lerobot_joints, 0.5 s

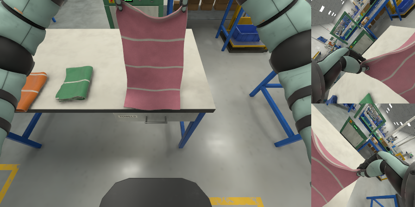R joints 97 35 -40 71 83 -113 81, 671 -92 1128, 10 0 -99, 99 0 10, 0, tips 11 32 106, 19 42 106, 4 43 106. L joints 95 38 -38 73 84 -113 79, 672 118 1128, 11 0 -99, -99 0 -11, 0, tips 15 -37 104, 20 -48 106, 4 -42 104. Torso joints 198. Base. Head 0 46. Camera 168 0 1305, 55 0 -83, 0 -100 0
{"right_j1.pos": 97.1, "right_j2.pos": 34.8, "right_j3.pos": -39.6, "right_j4.pos": 71.2, "right_j5.pos": 83.3, "right_j6.pos": -113.1, "right_j7.pos": 80.5, "right_grip.pos": 0, "right_thumb_x.pos": 11.5, "right_thumb_y.pos": 32.1, "right_thumb_z.pos": 105.9, "right_index_x.pos": 19.0, "right_index_y.pos": 42.0, "right_index_z.pos": 105.5, "right_middle_x.pos": 3.6, "right_middle_y.pos": 42.7, "right_middle_z.pos": 106.1, "left_j1.pos": 95.0, "left_j2.pos": 37.8, "left_j3.pos": -37.9, "left_j4.pos": 73.4, "left_j5.pos": 83.9, "left_j6.pos": -113.1, "left_j7.pos": 78.7, "left_grip.pos": 0, "left_thumb_x.pos": 14.6, "left_thumb_y.pos": -37.2, "left_thumb_z.pos": 104.5, "left_index_x.pos": 20.3, "left_index_y.pos": -48.3, "left_index_z.pos": 106.0, "left_middle_x.pos": 3.9, "left_middle_y.pos": -42.5, "left_middle_z.pos": 103.6, "t1.pos": 198.3, "forward.pos": 0.0, "left.pos": 0.0, "turn_left.pos": 0.0, "pan.pos": 0.0, "tilt.pos": 45.7}

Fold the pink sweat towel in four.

{"right_j1.pos": 96.2, "right_j2.pos": 30.9, "right_j3.pos": -40.7, "right_j4.pos": 60.3, "right_j5.pos": 73.0, "right_j6.pos": -99.3, "right_j7.pos": 69.8, "right_grip.pos": 0, "right_thumb_x.pos": 14.7, "right_thumb_y.pos": 56.7, "right_thumb_z.pos": 96.0, "right_index_x.pos": 15.9, "right_index_y.pos": 28.0, "right_index_z.pos": 99.1, "right_middle_x.pos": 3.8, "right_middle_y.pos": 35.2, "right_middle_z.pos": 102.0, "left_j1.pos": 94.3, "left_j2.pos": 33.6, "left_j3.pos": -39.0, "left_j4.pos": 62.5, "left_j5.pos": 73.4, "left_j6.pos": -99.7, "left_j7.pos": 67.9, "left_grip.pos": 0, "left_thumb_x.pos": 15.1, "left_thumb_y.pos": -54.2, "left_thumb_z.pos": 97.0, "left_index_x.pos": 17.1, "left_index_y.pos": -33.6, "left_index_z.pos": 99.8, "left_middle_x.pos": 4.1, "left_middle_y.pos": -39.1, "left_middle_z.pos": 101.9, "t1.pos": 198.3, "forward.pos": -0.1, "left.pos": 0.0, "turn_left.pos": 0.0, "pan.pos": 0.0, "tilt.pos": 45.6}
